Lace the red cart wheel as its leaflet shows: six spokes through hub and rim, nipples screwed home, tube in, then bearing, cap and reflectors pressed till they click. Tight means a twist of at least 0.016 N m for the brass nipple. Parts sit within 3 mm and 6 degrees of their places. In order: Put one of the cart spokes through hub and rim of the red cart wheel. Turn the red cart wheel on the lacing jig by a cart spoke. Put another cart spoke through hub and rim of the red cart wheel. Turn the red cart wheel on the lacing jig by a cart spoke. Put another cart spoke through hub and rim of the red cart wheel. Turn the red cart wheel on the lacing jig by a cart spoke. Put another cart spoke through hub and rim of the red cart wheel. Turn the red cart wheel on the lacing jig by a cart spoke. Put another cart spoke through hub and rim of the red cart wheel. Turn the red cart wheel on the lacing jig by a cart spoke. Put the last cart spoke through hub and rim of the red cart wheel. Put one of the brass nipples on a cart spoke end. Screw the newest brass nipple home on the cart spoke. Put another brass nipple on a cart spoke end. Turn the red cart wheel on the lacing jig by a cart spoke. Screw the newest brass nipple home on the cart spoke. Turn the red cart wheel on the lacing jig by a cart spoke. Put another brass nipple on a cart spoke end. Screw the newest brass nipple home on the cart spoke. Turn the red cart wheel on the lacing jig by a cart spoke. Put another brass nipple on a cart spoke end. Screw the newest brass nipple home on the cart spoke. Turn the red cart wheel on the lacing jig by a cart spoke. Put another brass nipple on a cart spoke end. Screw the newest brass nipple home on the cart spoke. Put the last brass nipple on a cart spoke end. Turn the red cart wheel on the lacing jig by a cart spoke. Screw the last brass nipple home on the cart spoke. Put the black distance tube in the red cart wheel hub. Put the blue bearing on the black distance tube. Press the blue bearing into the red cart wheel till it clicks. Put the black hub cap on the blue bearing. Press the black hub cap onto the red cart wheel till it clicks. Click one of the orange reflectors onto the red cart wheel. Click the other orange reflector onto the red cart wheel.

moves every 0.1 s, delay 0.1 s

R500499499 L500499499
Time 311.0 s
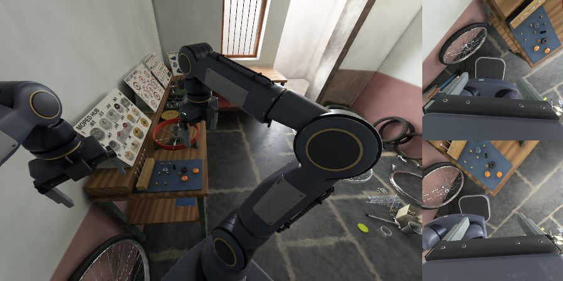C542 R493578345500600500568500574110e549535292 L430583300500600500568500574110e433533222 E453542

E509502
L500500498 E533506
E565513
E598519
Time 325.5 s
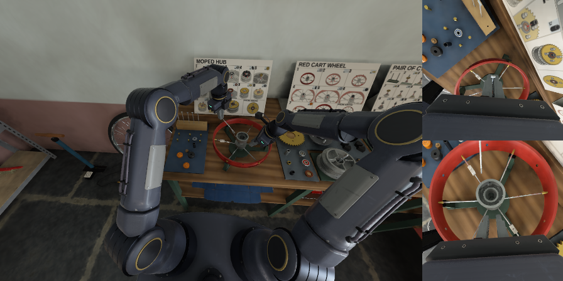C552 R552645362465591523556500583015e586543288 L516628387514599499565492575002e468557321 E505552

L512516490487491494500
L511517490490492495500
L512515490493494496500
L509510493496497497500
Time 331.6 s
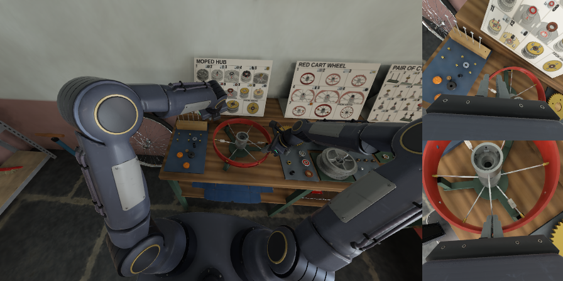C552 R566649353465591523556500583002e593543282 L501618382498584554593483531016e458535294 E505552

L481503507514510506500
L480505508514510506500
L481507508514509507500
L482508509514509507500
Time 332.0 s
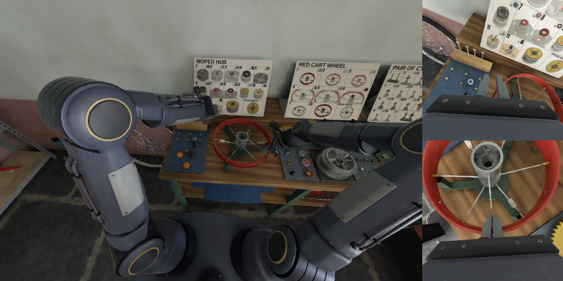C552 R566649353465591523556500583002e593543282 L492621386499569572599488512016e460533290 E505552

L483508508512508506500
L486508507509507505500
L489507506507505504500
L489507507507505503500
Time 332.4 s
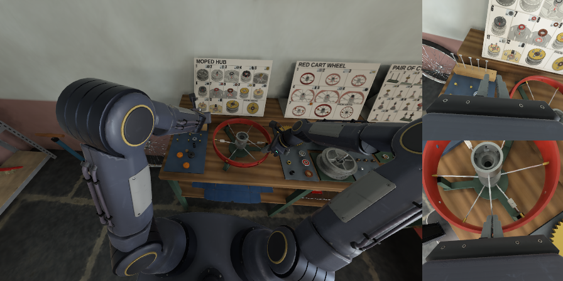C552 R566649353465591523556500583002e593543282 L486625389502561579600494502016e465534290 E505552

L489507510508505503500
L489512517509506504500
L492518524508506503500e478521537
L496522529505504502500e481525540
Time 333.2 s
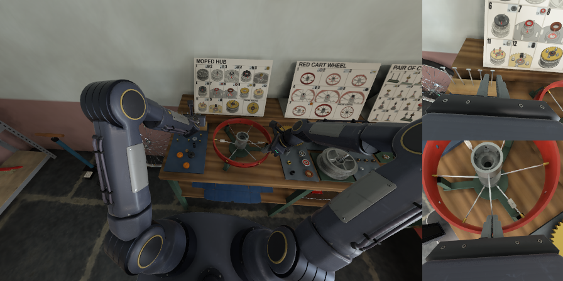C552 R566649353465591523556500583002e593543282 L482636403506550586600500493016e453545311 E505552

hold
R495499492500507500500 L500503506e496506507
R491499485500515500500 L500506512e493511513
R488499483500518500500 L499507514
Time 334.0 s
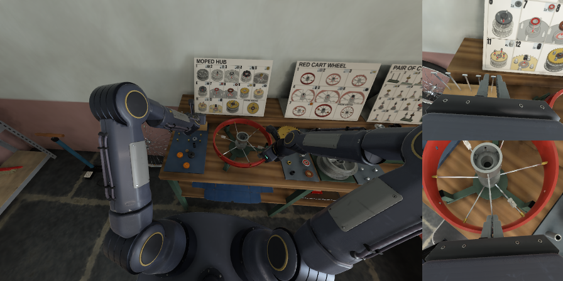C552 R558649345478591536584499554002e584536275 L483639410507550586600500493003e451550316 E505552

R482500487499518500500
R482500488498518500500
R481500489499518500500
R481501490499518500500
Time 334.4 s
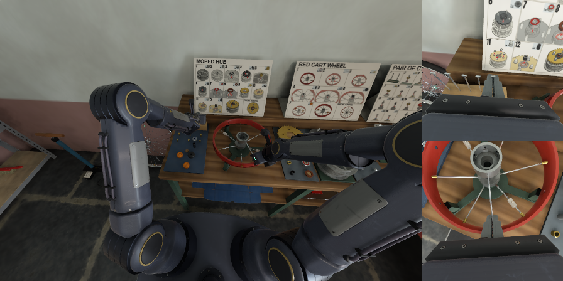C552 R550649341488591541596500529002e570531274 L483639410507550586600499493002e451550316 E505552

R480501491499518501500
R480500493499518501500
R480500494499518500500
R480500496499518500500
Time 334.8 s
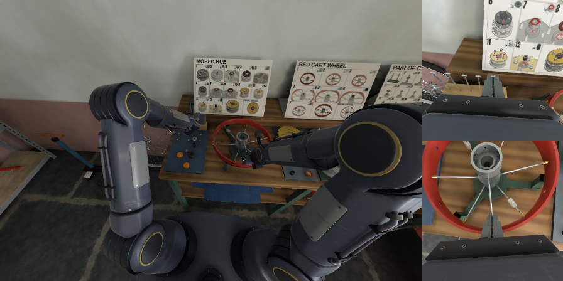C552 R542649340499591542600500503002e549530273 L483639410507550586600499493002e451550316 E505552

R482500498499517500500
R488500499500511500500
hold
hold
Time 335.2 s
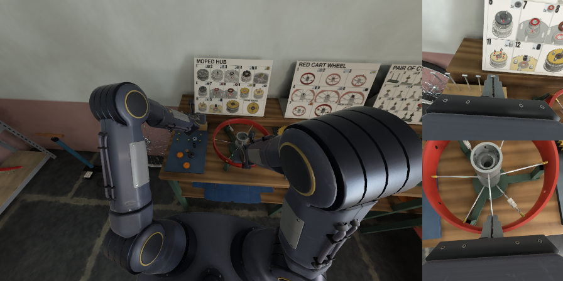C552 R539649340504591542600500490002e536531271 L483639410507550586600499493002e451550316 E505552

hold
R500499498499500500514 L500489499
R500499498499500500513 L500478499
L499466498
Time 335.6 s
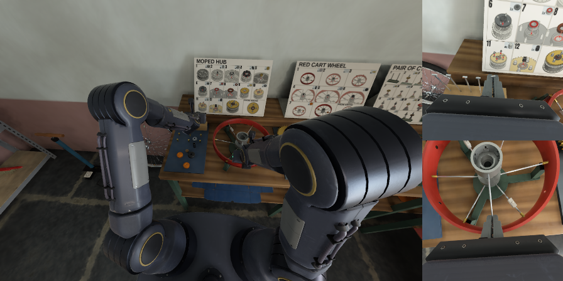C552 R539649340504591541600500490011e536531271 L483633410507550586600499493002e451547314 E505552

R500498499 L500463498e509481476
R501489500500498500500 L502469496497498500500e519482476
R502479502500496500500 L505479493494496498500e530485477
R503474503501495500500 L506484492493495497500e544489476
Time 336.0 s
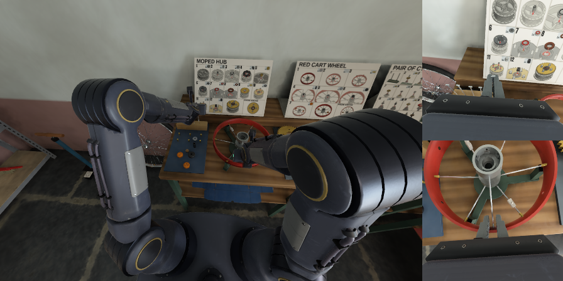C552 R539643341502591542600500494015e539529268 L484622408505555583600497497002e459540304 E505552

R504479503501495500500 L506483494495495497500e537492479
R504488503500494500500 L506486495496495497500e513495489
R504493505500492500500 L504494494494495497500e492497498
R504495505500492500500 L504497493493496497500
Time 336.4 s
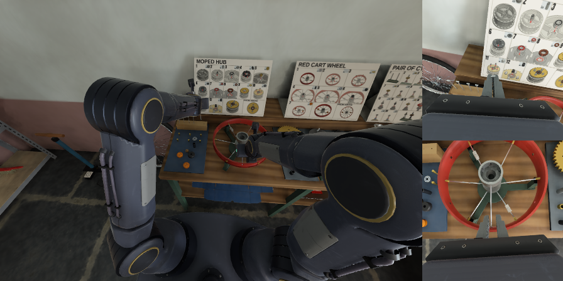C552 R541638343498591542600500505015e547528265 L486617406501561579600493504002e466537298 E505552

R505495504500492500500 L506495491493496497500
R506496507500488500500 L508494489490493495500
R509496509500484500500 L512495488487491494500
R511497510500483500500 L514498488486491494500
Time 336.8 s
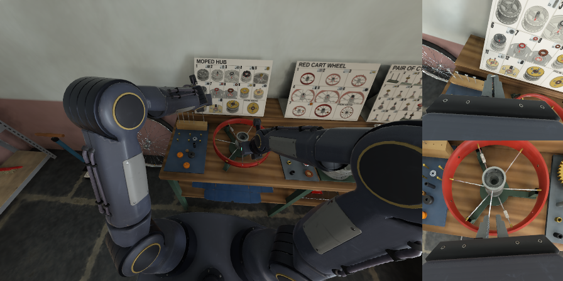C552 R544637346491591541598500521015e558528267 L490615402499571570598488514002e458537300 E505552

R511497510500483500500 L514501488486491493500
R510497510500483500500 L513503489486490493500
R510496510501483501500 L514505490486490493500
R510496510501483501500 L515506490486491494500
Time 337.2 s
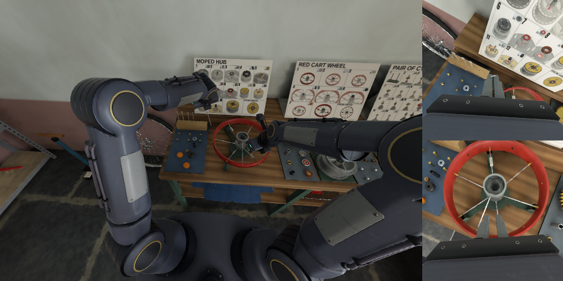C552 R549636351479591537588500548015e570530271 L497617397498586551592482534002e458540304 E505552

R510497510501482500500 L515507490487491494500
R509498510500483500500 L515508490487490493500
R510498510500482500500 L516509490486490493500
R509499510500482500500 L515508491486490494500
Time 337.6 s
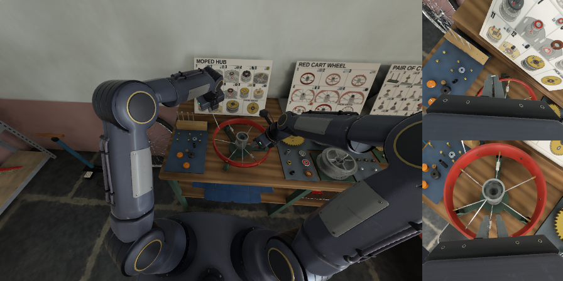C552 R553635355471591531574500567015e576533275 L503620394500594534586482548002e461545310 E505552

R508503511500483500500 L515508491486490493500
R503510512500486500500 L514508491487491493500
R499516511501489500500 L514509491487491493500
R494521509501494500500 L515509491486490493500
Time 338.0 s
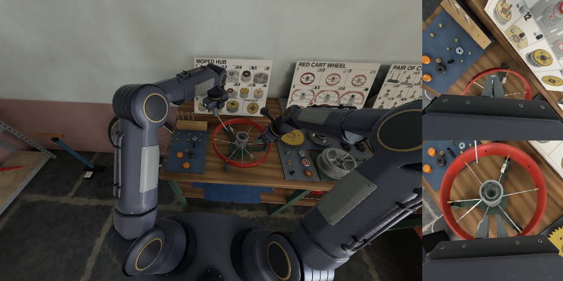C552 R554640361465591524557500582015e579538284 L510625390508599513574486565002e465551316 E505552

R492522507500498500500 L515509491486490494500
R493514503 L515509491486491494500
Re495502505 L515510490486491493500
L514514490487491493500
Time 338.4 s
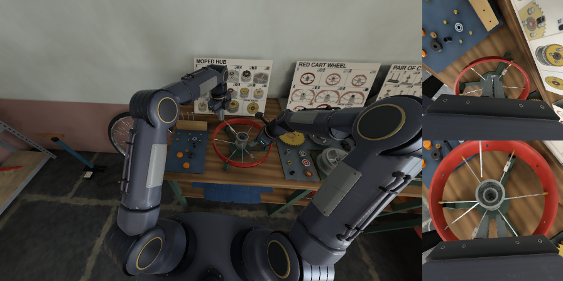C552 R552645362465591523556500583015e578540290 L517629386517598493563494577002e467558322 E505552

L514516490489491494500
L514516490492493496500
L511513491495496497500
R500499499 L505506494
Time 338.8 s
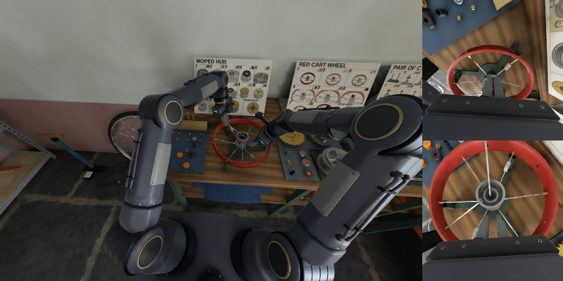C552 R552645362465591523556500583015e577540289 L522635383523596485556500583002e469563326 E505552

L501501498499500499500
hold
hold
R498499501 L500501498
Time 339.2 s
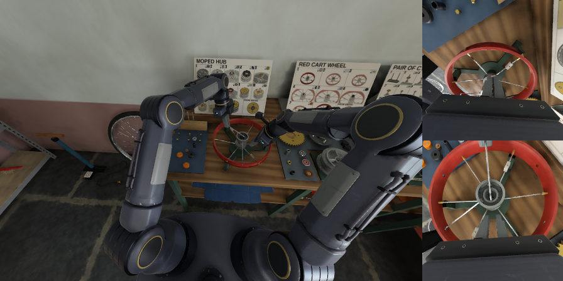C552 R552645362465591524556500583015e577540289 L523636383524596484556500583002e469564326 E505552

R496498502 L501503497
R494498502 L502502497
R495498502500501500500 L502501497
L502500497
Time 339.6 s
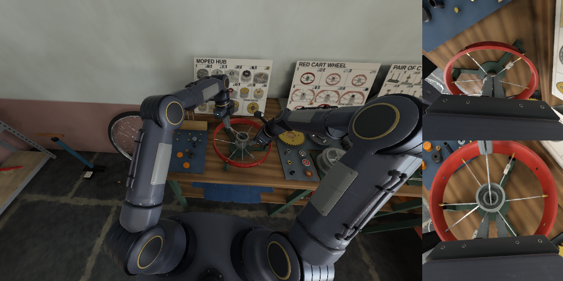C552 R551645364465591524557500582015e576540290 L524637382524596484556500583002e469564326 E505552

L502500497
L502500497
L503500497
R499499499 L503500496
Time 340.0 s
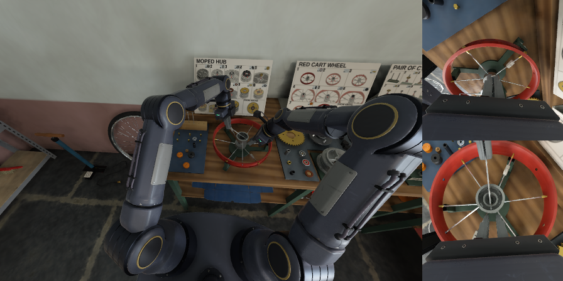C552 R551645364465591524557500582015e576540290 L525637381524596484556500583002e470564326 E505552

L503501496
L502500497
hold
hold
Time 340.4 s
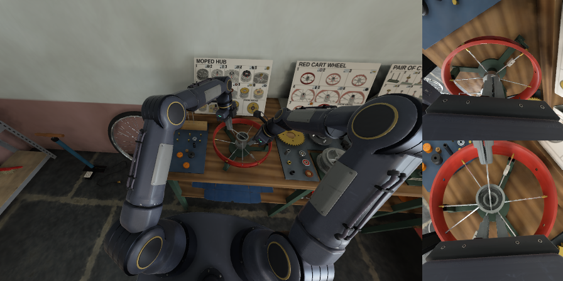C552 R550645364465591524557500582015e576540290 L526638380524596484556500583002e470563325 E505552

hold
L506501495
L512504491
L516505488499500499500
L515505488
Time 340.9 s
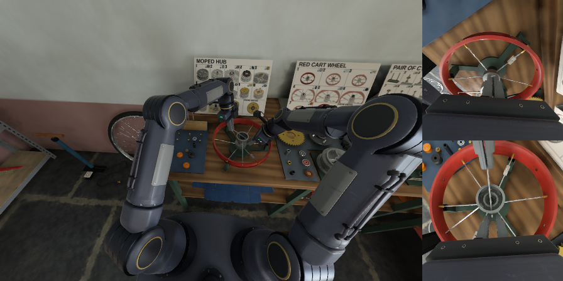C552 R550645364465591524557500582015e576540290 L530639377524596483556500583002e472563325 E505552

L511504491
L507502494500501499500
L503501497
L501500498500500500500
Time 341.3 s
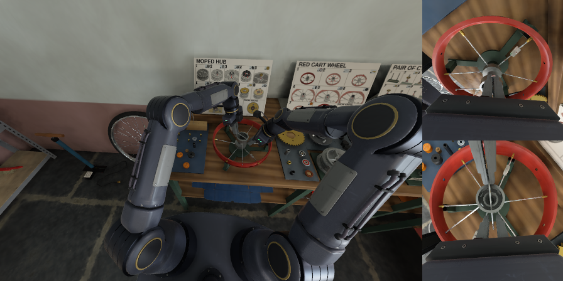C552 R550645364465591524557500582015e576540290 L534641375525595483557500582002e474563325 E505552

hold
R499499499500500500485
hold
hold
hold
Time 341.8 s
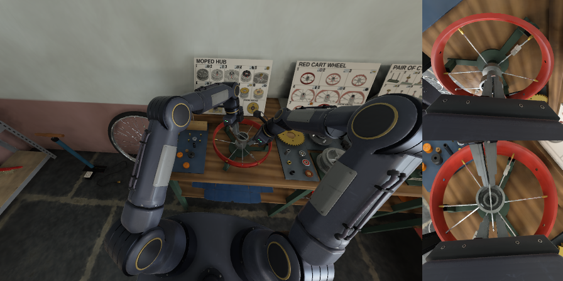C552 R550645364465591524557501582015e576540290 L534641375525595483557500582002e474563325 E505552

hold
hold
L499499499500500500514
hold
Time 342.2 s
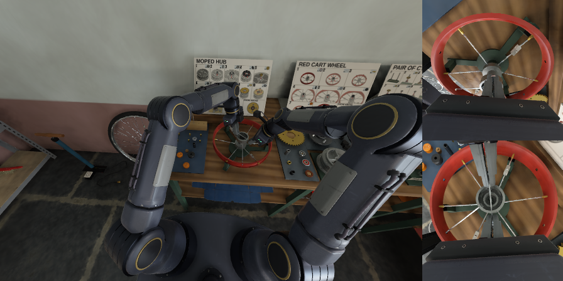C552 R550644364465591524557501582002e576540290 L534641375525595483557500582002e474563325 E505552

hold
hold
hold
hold
R502500497 L494489502501501501500
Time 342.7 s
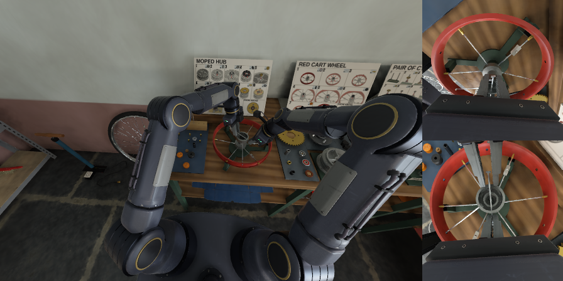C552 R550644364465591524557501582002e576540290 L534641375525595483557500582016e474563325 E505552

R506502494 L484471508503502501500
R512503490 L477464509506504503500
R517505487 L476471505511507505500
R519505486 L479479502514509506500
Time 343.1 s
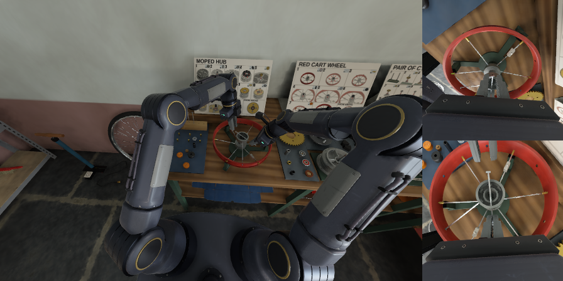C552 R554646361465591524557501582002e579540288 L527630378521597488561497579016e470557320 E505552

R520505485 L480485500514509507500
R517504487 L481488499514510507500
R512503490 L482489499514510507500
R508502493 L482489500514510507500
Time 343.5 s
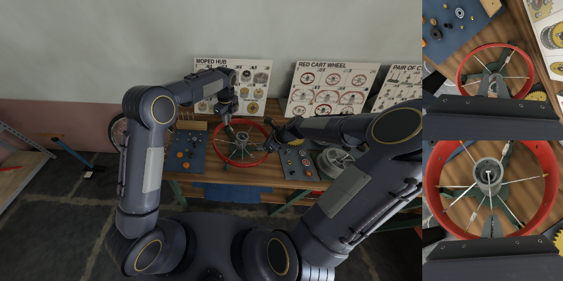C552 R563648355465591524557501582002e583540285 L518623378510599509574487566016e466547312 E505552

R506501495 L482489500515509507500
R504500496 L481490500515509507500
R504500496 L481491500514510507500
R503500497 L480493502514510507500e487488484
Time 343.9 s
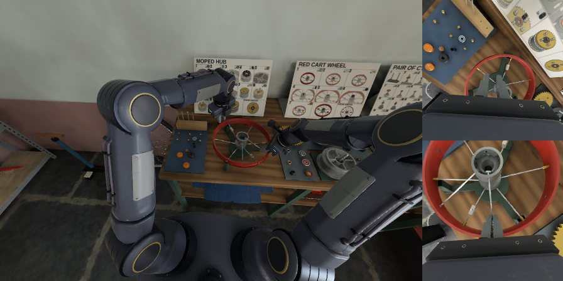C552 R565649354465591524557501582002e584540284 L511620379503596527583482554016e462540303 E505552

R503500497 L479494503514509507500
L478496503515509507500
R503500497500500499500 L479498503514509507500
L478500505514510507500
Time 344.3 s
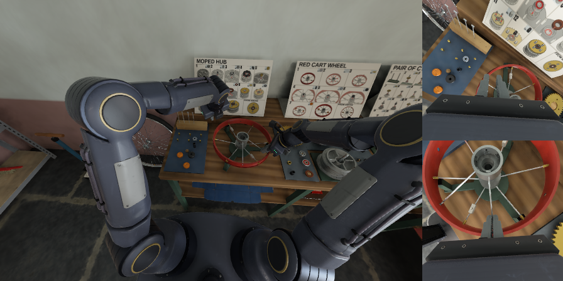C552 R565649353465590524557500582002e585540284 L502618380498587549592482535016e458535295 E505552

L477502507514510507500
L476504508515510507500
L475506508515509506500
L477507508513508506500
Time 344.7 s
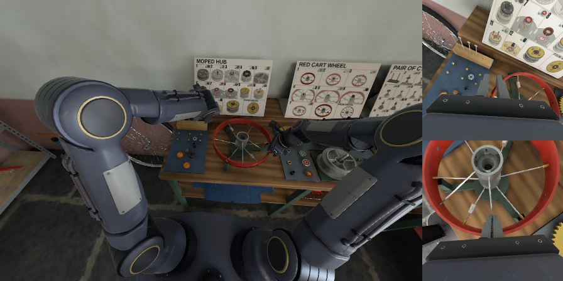C552 R566649353465590524557500582002e585540284 L491620384499574567597486518016e456533290 E505552

L481506507510507505500
L485505506508506504500
L485505505508506504500
L486506505508505504500
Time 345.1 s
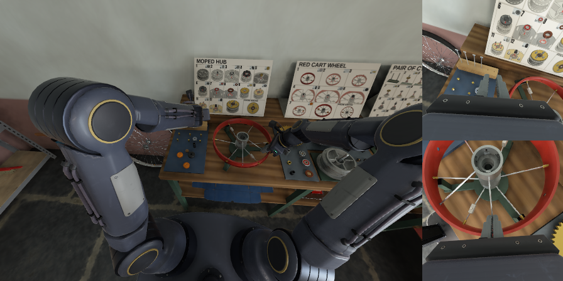C552 R565649353465590524557500582002e585540284 L484623387501564576599491506016e461532288 E505552

L486507506507505504500
L486506508508505504500
L487507510508505503500
L488512517508506503500e472516530
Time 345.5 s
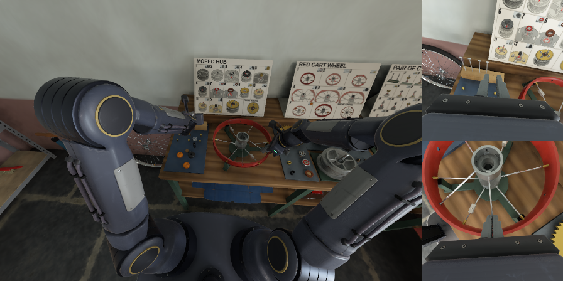C552 R566649353465590524557500582002e585540284 L478626390503557582600496499016e453535295 E505552

L490518524508506503500e473523537
R503500497 L495521529e481526537
L500518526502501501500e489523531
L501510514e494514518
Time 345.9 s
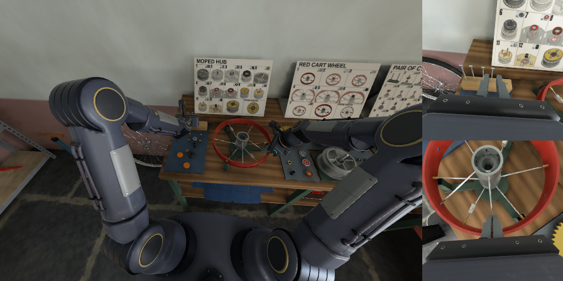C552 R566649353465590524557500582002e585540284 L475634401506550586600499493016e445545310 E505552

hold
hold
L501498499
R503500497498499501500
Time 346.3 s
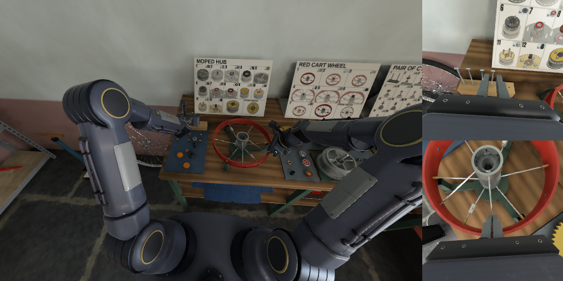C552 R566649353465591524557500582002e585540284 L475636403506550586600500493016e444546311 E505552

R503500497494498504500
R502500496490497506500
R502500496488497507500
R502501496488497508500
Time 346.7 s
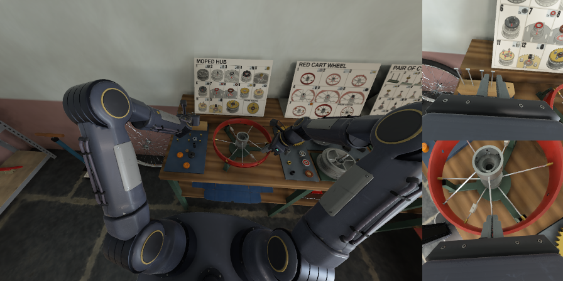C552 R565649353457589512553515583002e586543289 L475636404506550586600500493016e444546311 E505552

R502501496488496508500
R503500496489497507500
R503500497493498503500
R503500497
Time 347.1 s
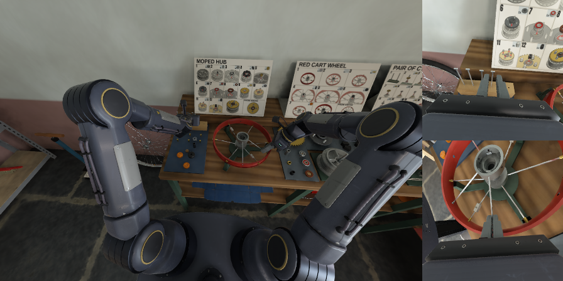C552 R565649353448585498548531582002e588548295 L475636404506550586600500493016e444546311 E505552

hold
hold
R503501497505502495500
R503501497511503491500
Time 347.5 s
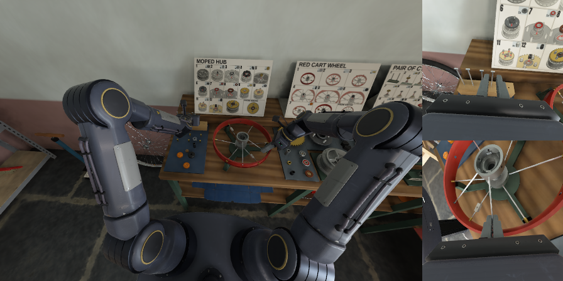C552 R565649353449586501549528583002e587547293 L475636404506550586600500493016e444546311 E505552

R503501497514504489500
R503501498514504489500
R504501498514504489500
R504501498514504490500
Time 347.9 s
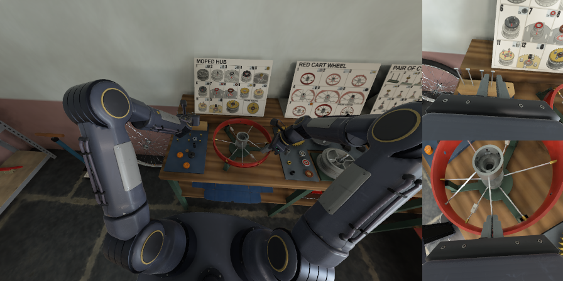C552 R565649353464590523557502582002e585540285 L475636404506550586600500493016e444546311 E505552

R504500498513504490500
R504499498513504489500
R504499498513504489500
R504499498513504490500
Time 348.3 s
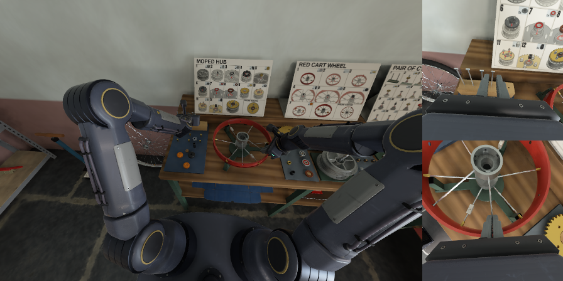C552 R566649354479588543560477577002e583537279 L475636404506550586600500493016e445546311 E505552

R504499497509502494500
R502499498
R501500499500500500500
hold
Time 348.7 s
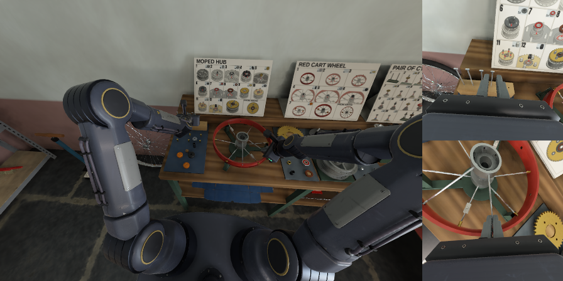C552 R566649353484585550560468574002e583536277 L475636404506550586600500493016e444546311 E505552

R500499497500502500500 L500500500
R496499492500508500500 L500503505e496506506
R492500486500513500500 L500507510e493511512
R488500482500517500500 L499508513
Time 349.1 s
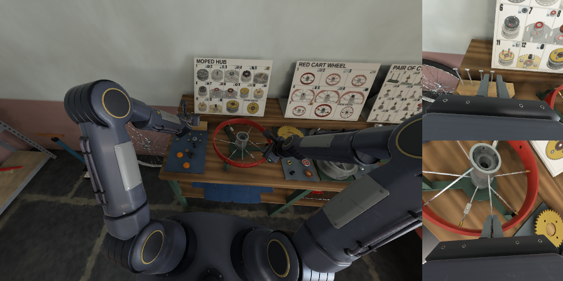C552 R565649352488585551565468569002e577534277 L475637405506550586600500493016e443548313 E505552

R487500482499518500500 L500507512500500500484
R487500483499517500500 L501504507
R485501483499517500500
R485501484499518500500
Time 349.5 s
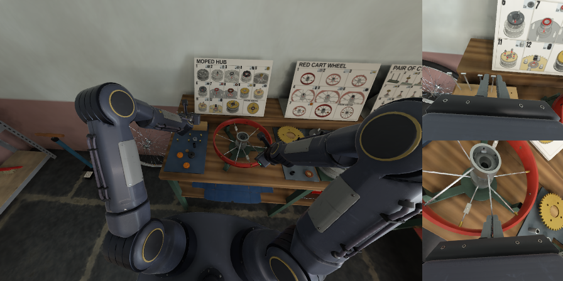C552 R560649346502585553581468549002e557530276 L475640410506550586600500493016e443551316 E505552

R484501486498518500500
R484501487498518500500
R483501488499518500500
R483501489499518500500
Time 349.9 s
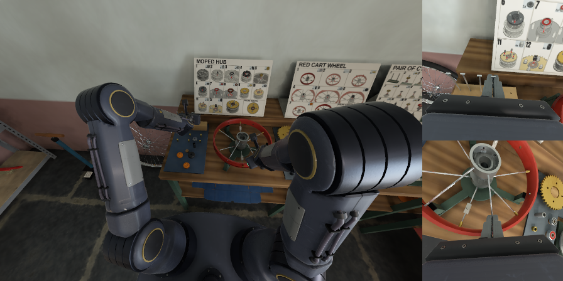C552 R553649342515585550591467527002e528533272 L475640410506550586600500493002e443551316 E505552

R482501490499518501500e418535475
R481500491500518501500e421545473
R481500493500518501500e431550474
R481500495499518501500e444552478
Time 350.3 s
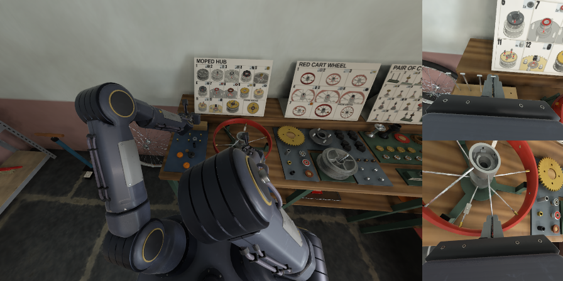C552 R545649340528585545595468502002e495551261 L475640410507550586600500493002e443551316 E505552

R481500497499517501500e458548483
R488500497500511500500e477529490
hold
hold
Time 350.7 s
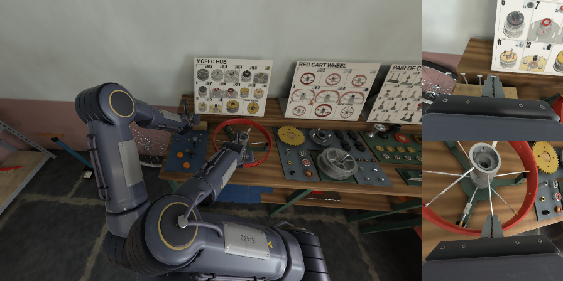C552 R540648340536585539593468484002e484564256 L475640410507550586600499493002e443551316 E505552

hold
R499500497500501500515 L499489498
R499500497500501500513 L499477498
L499465499
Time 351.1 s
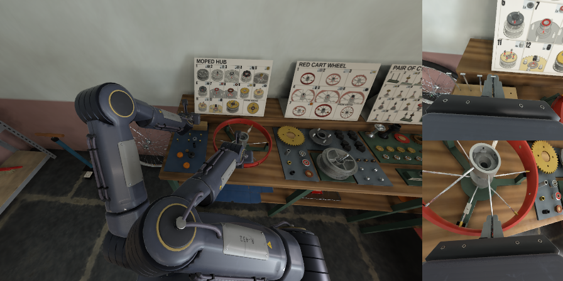C552 R540649340536585539593468484002e484564256 L475636410506550586600500493002e443549314 E505552

R500498497500500501500 L500461499
R501487500499498501500 L503467496497498499500e520480476
R502476502499495502500 L507477492493495498500
R504471503499493502500 L509480492492494497500
